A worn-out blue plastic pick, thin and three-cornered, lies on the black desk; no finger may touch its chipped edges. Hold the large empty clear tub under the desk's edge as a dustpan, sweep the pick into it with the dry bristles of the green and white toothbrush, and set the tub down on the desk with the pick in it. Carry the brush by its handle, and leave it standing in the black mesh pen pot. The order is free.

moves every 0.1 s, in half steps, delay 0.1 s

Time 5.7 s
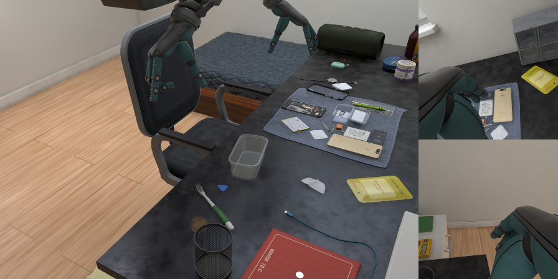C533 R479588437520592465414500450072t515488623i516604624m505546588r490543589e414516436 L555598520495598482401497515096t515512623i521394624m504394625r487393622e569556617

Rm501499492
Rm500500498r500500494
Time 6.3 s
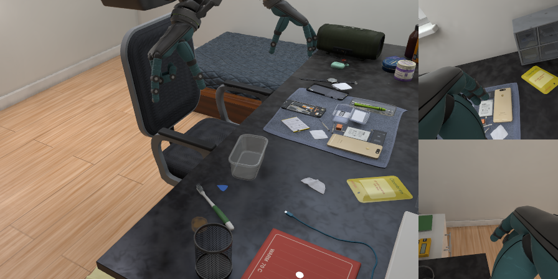C533 R479589437520592466412502452060t515495624i515597625m506543574r490540566e414517436 L555598520495598481401498516088t515505624i521403626m504402625r488401622e569556617

R485540495519534491500t500511491i500487486e500480506 L490514496497516497500t500488500i500512500m500512500r500512500
R480550497521544488500t501513483i501488483e497486506 L489520494497522494500t500488500i500511500m500512500r500512500
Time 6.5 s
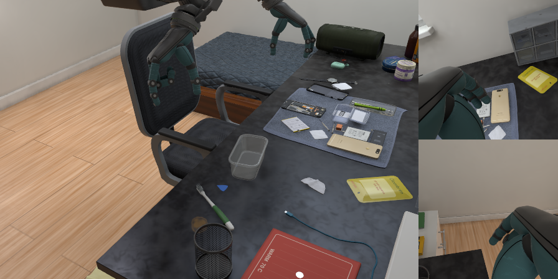C533 R477593437520593469408507462046t515504623i515586621m506543574r490540566e414514437 L554599520495598481402499521071t515497624i521411626m504410625r488410622e569556618

R480558500523552486500i501490489e486516500 L486524494496526493500t500488500i500511500m500512500r500512500
R482564504526558486500t501511490i502489496 L483528491494530494500t500489500i500511500m500512500r500512500
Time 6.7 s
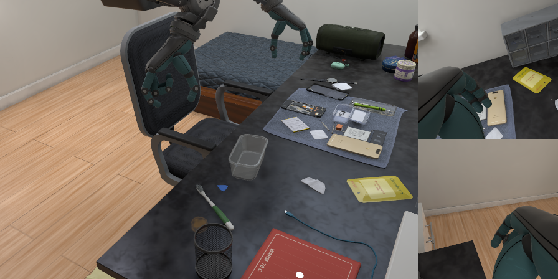C533 R475598437519594473403513478033t516513613i516579610m506543574r490540566e413515437 L552601519495598481404501529057t515489624i521419626m504417625r488417622e569557620

R484566507527562485500t500508498i500497500 L480534491494534494500t500491500i500505500m500505500r500505500
R488566511526562486500t500509498i501494498m500500498r500500498 L478538491495538491500t500498500i500505500m500505500r500505500
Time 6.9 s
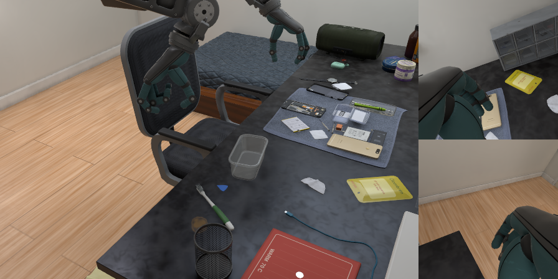C533 R474603437518595476402518495028t517516608i516574608m506543574r490540566e411518436 L551603518495598479407503537046t515484624i521424626m504423625r488423622e569557621

R495564515526562489500t500503499i500498500m500501500r501500500 L475540488493540490500t500498500i500502500r500502500
R501562518526564492500m500500501 L476542487492542491500t500495499i500506499m500503499e498506524
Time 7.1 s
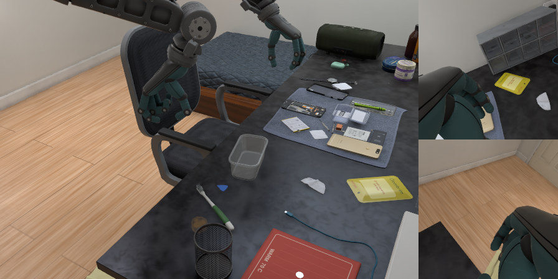C533 R472610438518596481404522519021t517522607i517572608m506543574r490541566e409523436 L549607517495598478413507548040t515480624i521426626m504426625r488425622e568559623

R507560521524564493500t500499500m500500501r500500501 L478544488493542493500t500499500i500501500m500501500
R511556523523564495500t500500499i500497499 L478544488492542491500t500499500
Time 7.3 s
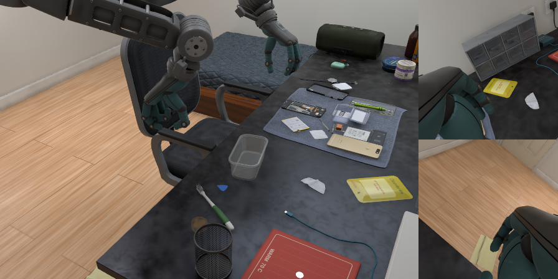C533 R472618441517598487414521547019t517523606i517570608m506544574r491540566e407532436 L546613515495597476424512563034t515478624i521430625m504428625r488427622e568560626

R514548523526564498500t501510497i502489495m500500497r500500498 L476546490493542490500i500498500
R519534523524566502500t500502500i500498499m500500499r500499500 L476544490493544490500
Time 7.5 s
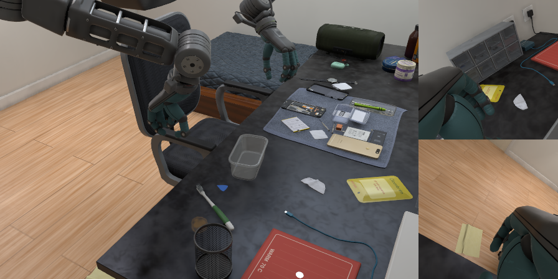C533 R473624444516598491428517567018t517523606i517568607m506544574r490540566e406538437 L543617514495596474434516574035t515478624i521429626m504428625r488427622e567561628

R524522522523566503500t500500501i499503501m500500501 L478544488493544493500e498502507
R529512522520564506500i499506503m500500502r500500501 L479546490493542493500e499502501
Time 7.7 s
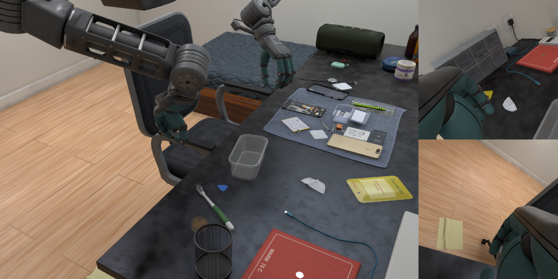C533 R475627446513599496446510583011t517528605i518564606m506544573r490540565e405543437 L541622513494596473447520583036t515479624i521429625m504428625r488427622e567562629

R531506518520564509500 L479546490492542491500e499502496
R535504516520564512500 L476546490493542490500
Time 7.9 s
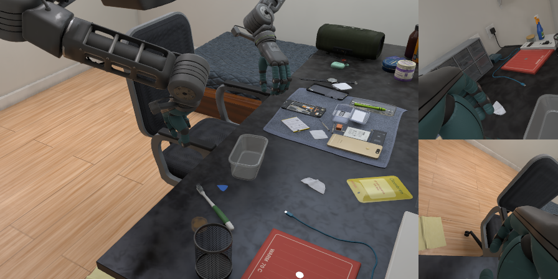C533 R477628448511599499461505592016t517525606i517568607m506543574r490540566e405545438 L539625512493596472457523588036t515479624i521428625m504428625r488427622e567562629

R538506511519564515500 L479546490495542491500
R541514505518564516500 L480544488493542493500
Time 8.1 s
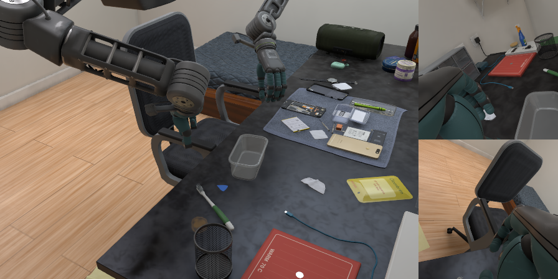C533 R481629450507600504483497598017t517525606i517569608m506543574r490540566e405549439 L537630511492595471472526592036t515479624i521428625m504428625r488427622e567562628

R542524498515564519500 L482544490493542493500
R543538490514566520500 L482544493493542490500
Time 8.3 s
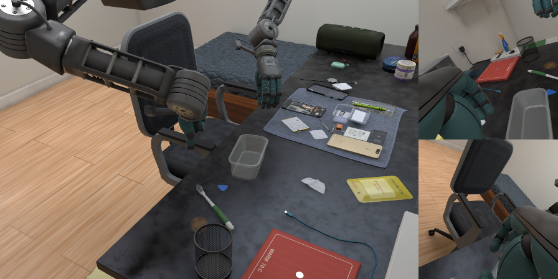C533 R486630451501599511512489599017t517525606i517569608m506543574r490540566e406556440 L534636509490595470490530595036t515479624i521428625m504428625r488427622e567562625

R543550481511564523500 L483544491493540490500
R543560473509564524500 L486540491493538493500
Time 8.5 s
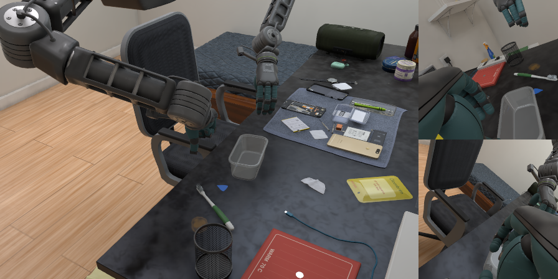C533 R490635450497599516535486593017t517525606i517569608m506543574r490540566e407562442 L532640508490594469506532595036t515479624i521428625m504428625r488427622e567562621

R545566463507564524500 L489534494494534494500
R542574451504562521500 L492530494496530493500
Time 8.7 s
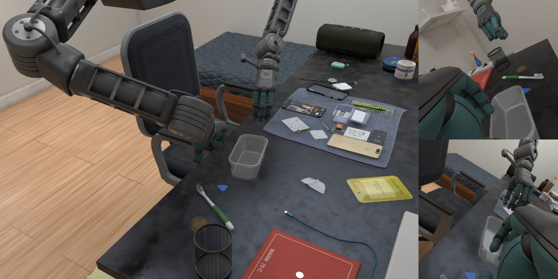C533 R494641447492598520556488582017t517525606i517569608m506543574r490540566e410568443 L531644507488594468519534592036t515479624i521428625m504428625r488427622e567562618

R537576446501556518500 L490526496497524494500
R529572450500546517500 L493520496497520497500
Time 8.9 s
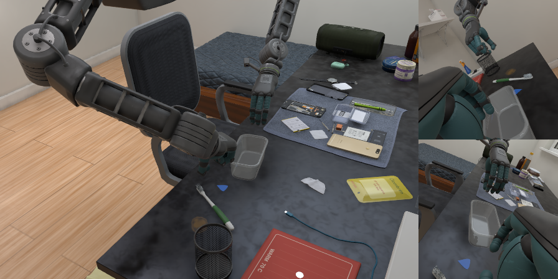C533 R498647444489597523569491571017t517525606i517569608m506543574r490540566e412571444 L530647507487594468527534590036t515479624i521428625m504428625r488427622e567562616

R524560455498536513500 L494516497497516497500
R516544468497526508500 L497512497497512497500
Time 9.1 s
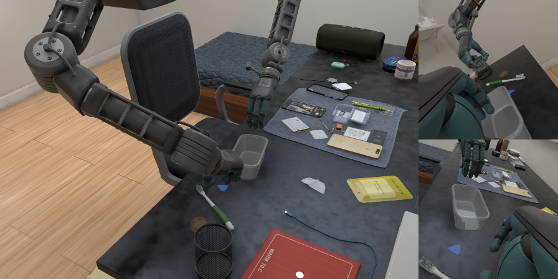C533 R501654438487596526581495558017t517525606i517569608m506543574r490540566e416576445 L529649507486594468534535587036t515479624i521428625m504428625r488427622e566562614

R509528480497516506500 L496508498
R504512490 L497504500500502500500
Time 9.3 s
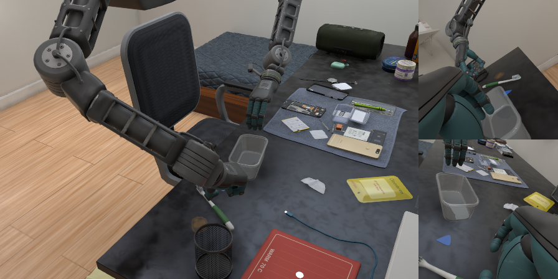C533 R503659435486595526587498550017t517525606i517569608m506543574r490540566e419578446 L529650506485593468538535585036t515479624i521428625m504428625r488427622e566562612

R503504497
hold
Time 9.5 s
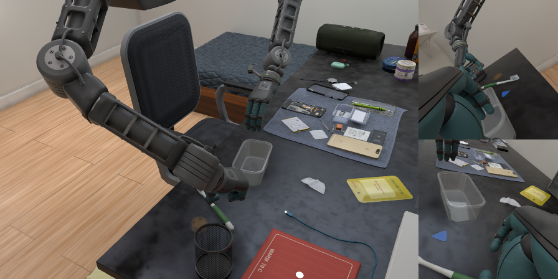C533 R503661434486595526588500547017t517525606i517569608m506543574r490540566e420579447 L528651506485593468539536585036t515479624i521428625m504428625r488427622e566563612

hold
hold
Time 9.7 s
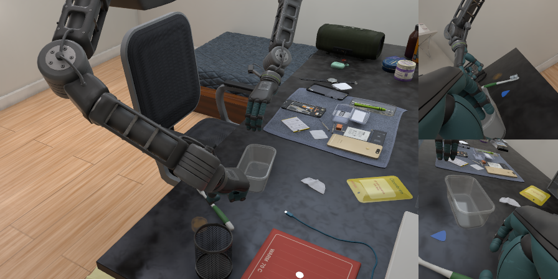C533 R503661434486596526588500547017t517525606i517569608m506543574r490540566e420579447 L529651506485593468539535585036t515479624i521428625m504428625r488427622e566562612

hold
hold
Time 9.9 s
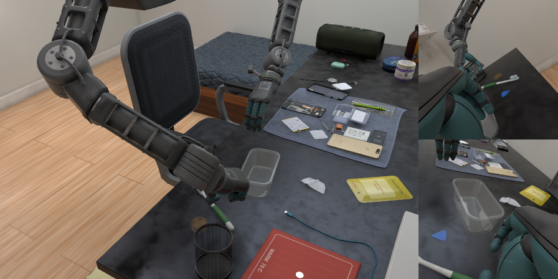C533 R503661434486596526588500547017t517525606i517569608m506543574r490540566e420579447 L528651506485593468539535585036t515479624i521428625m504428625r488427622e566562612

L506500486
L512500469
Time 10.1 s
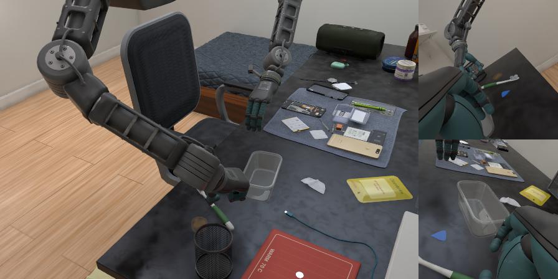C533 R503661434486596526588500547017t517525606i517569608m506543574r490540566e420579447 L529651506485593468539535585036t515479624i521428625m504428625r488427622e566562612

L517498445500502500500
L521500430
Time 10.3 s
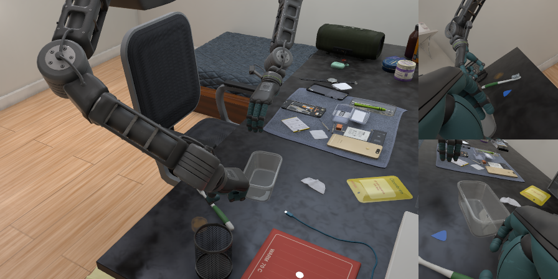C533 R503661434486596526588500548017t517525606i517569608m506543574r490540566e420579447 L530651502485593468539535585036t515479624i521428625m504428625r488427622e565562606

L523498420497502500500
L524500424
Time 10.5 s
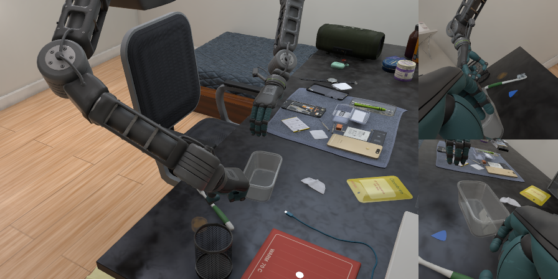C533 R503661434486596526588500548017t517525606i517569608m506543574r490540566e420579447 L532651495485593468540536584036t515479624i521428625m504428625r488427622e563562598

L520500440
L514500459
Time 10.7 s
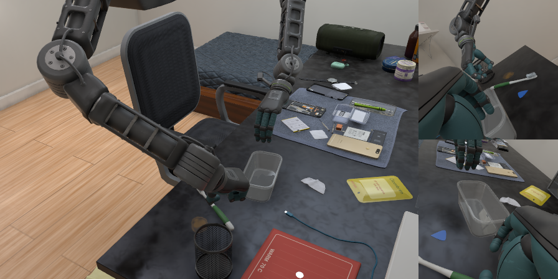C533 R503661434486596526588500548017t517525606i517569608m506543574r490540566e420579447 L535651487484593467540536584036t515479624i521428625m504428625r488427622e560562592

L506500480
L503500494500500500500
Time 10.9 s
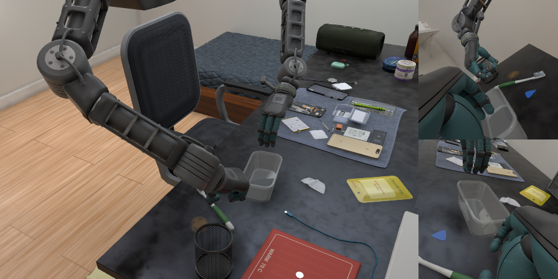C533 R503661434486596526588500548017t517525606i517569608m506543574r490540566e420579447 L536651483484593467540536584036t515479624i521428625m504428625r488427622e559562590

L500500500
L500500500
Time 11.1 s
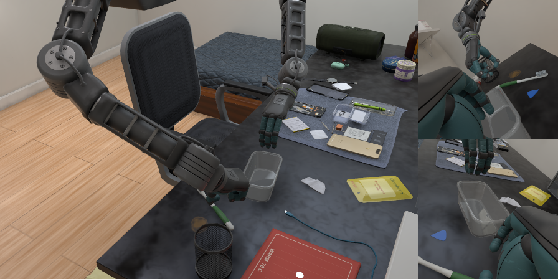C533 R503661434486596526588500548017t517525606i517569608m506543574r490540566e420579447 L536651483484593467540536584036t515479624i521428625m504428625r488427622e559562590

R497502500
R492514500 L497508500
R486530503 L493518498
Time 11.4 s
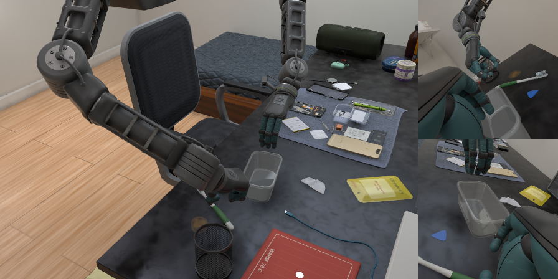C533 R503661434486596526588500548017t517525606i517569608m506543574r490540566e420579447 L536651483484593467540537584036t515479624i521428625m504428625r488427622e559562590

R489552503 L492532497
R493562501 L493540498
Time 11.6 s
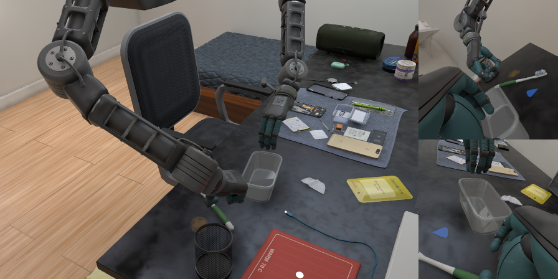C533 R502664434486596526588500547017t517525606i517569608m506543574r490540566e420580447 L535652483484593467540537584036t515479624i521428625m504428625r488427622e558563589

R499554501 L497542500
R500538500 L501536501
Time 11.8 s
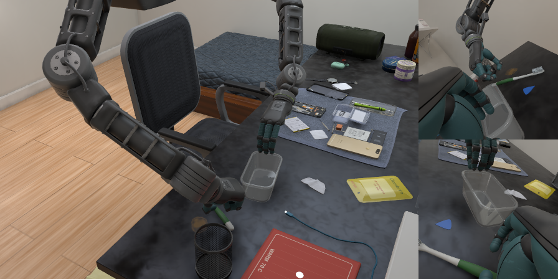C533 R501670434486595526588500548017t517525606i517569608m506543574r490540566e422583449 L534656482484593467540537584036t515479624i521428625m504428625r488427622e556567588

R501526499 L500528500
R501520499 L500522500
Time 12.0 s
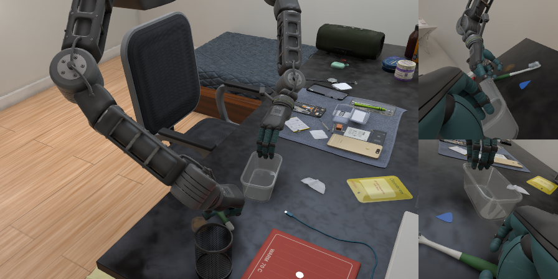C533 R501674434486596526588500548017t517525606i517569608m506543574r490540566e424585450 L535660483484593467540537584036t515479624i521428625m504428625r488427622e554570588

L500512500
R500504500
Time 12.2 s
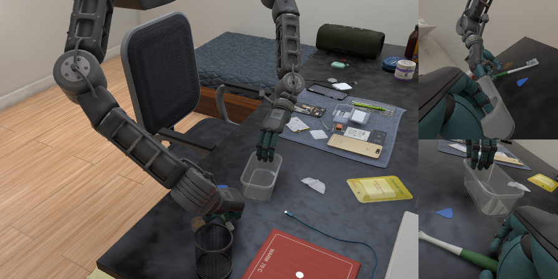C533 R501677434486596526588500548017t517525606i517569608m506543574r490540566e426586451 L535663483484593467540537584036t515479624i521428625m504428625r488427622e553572587

hold
hold
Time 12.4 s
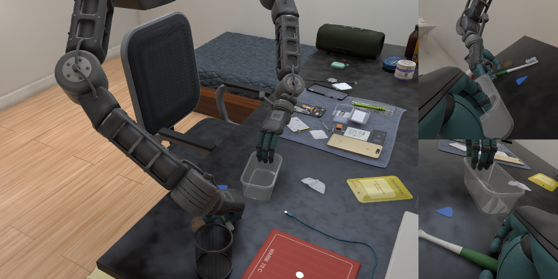C533 R501677434486596526588500548017t517525606i517569608m506543574r490540566e426586451 L535663483484593467540537584036t515479624i521428625m504428625r488427622e553572587

R500502500
R500506500
hold
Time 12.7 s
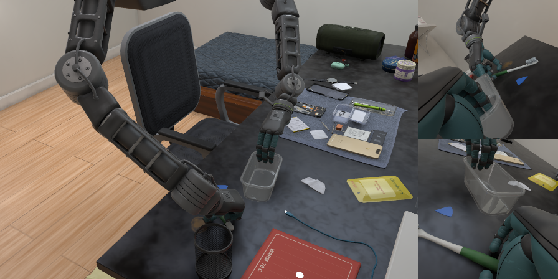C533 R501677434486596526588500548017t517525606i517569608m506543574r490540566e426586451 L535663483484593467540537584036t515479624i521428625m504428625r488427622e553572587

hold
hold
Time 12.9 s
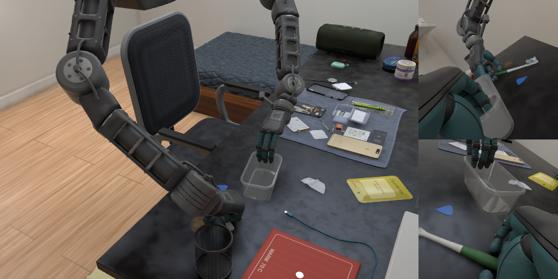C533 R501678434486596526588500548017t517525606i517569608m506543574r490540566e426587451 L535663483484593467540537584036t515479624i521428625m504428625r488427622e553572587

R500502500
R500504500
R500504500
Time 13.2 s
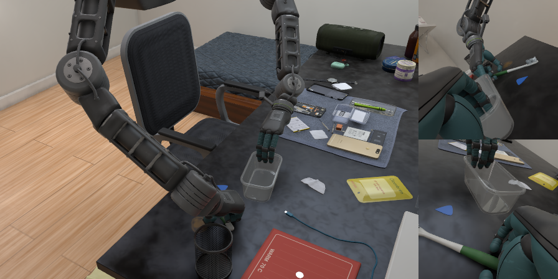C533 R501678434486596526588500548017t517525606i517569608m506543574r490540566e426587451 L535663483484593467540537584036t515479624i521428625m504428625r488427622e553572587

hold
hold
R500506500
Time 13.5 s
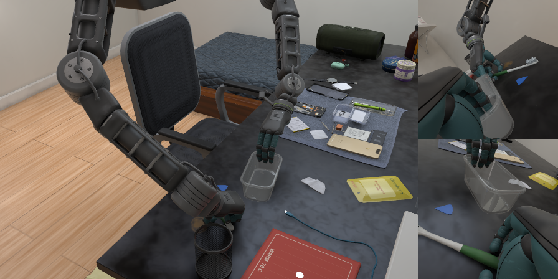C533 R501678434486596526588500548017t517525606i517569608m506543574r490540566e427587451 L535663483484593467540537584036t515479624i521428625m504428625r488427622e553572587

R500508500
hold
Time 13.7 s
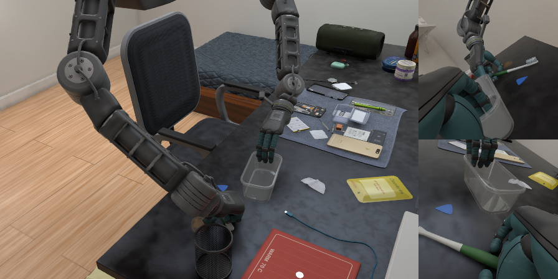C533 R501678434486596526588500548016t518525606i517568607m506543574r490540566e427587451 L535663482484593467540537584036t515479624i521428625m504428625r488427622e553572587

hold
Rt498500501
R497504503t499504501i500496501 Lt500495500i500504500m500505500r500505500
hold
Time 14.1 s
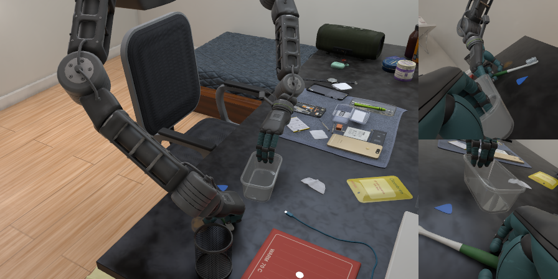C533 R501678434486596526588500548016t518525606i517568608m506543574r490540566e427587451 L535663482484593467540537584034t515478624i521429625m504429625r488428622e553572587

R500504503t499505500i500495500 Lt500495500i500504500m500505500r500505500
Ri501495500 Lt500496500i500504500m500505500r500505500
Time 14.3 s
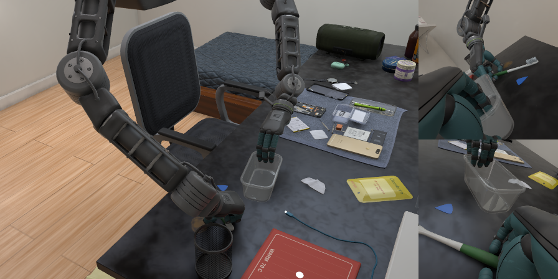C533 R501678434486596526588500548011t518528606i517565608m506543574r490540566e427587451 L535663482484593467540537584027t515474624i521432625m504433625r488432622e553572587

Ri501495500 Lt500496500i500504500m500505500r500505500
Rt500502501i501495500 Lt500496500i500504500m500505500r500505500
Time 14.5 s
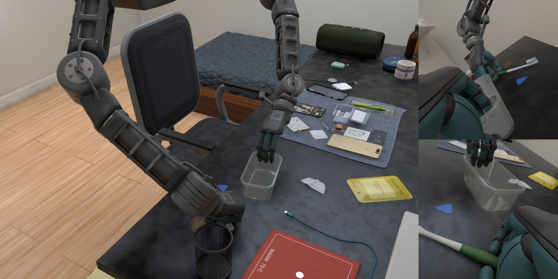C533 R501678434486596526588500548009t518529606i518563608m506543574r490540566e427587451 L535663482484593467540537584024t515473624i521434625m504435625r488434622e553572587

Rt500502501i500495500 Lt500496500i500504500m500505500r500505500
Rt500503501i500495500 Lt500496500i500504500m500505500r500505500
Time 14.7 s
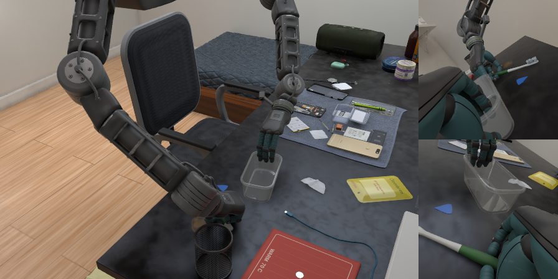C533 R501678434486596526588500548006t518531606i518559608m506543574r490540566e427587451 L535663482484593467540537584017t515470624i521437625m504439625r488438622e553572587

Rt500504500i500497500 Lt500496500i500504500m500505500r500505500
Rt500502499i501498498m500500499 Lt500496500i500505500m500505500r500505500
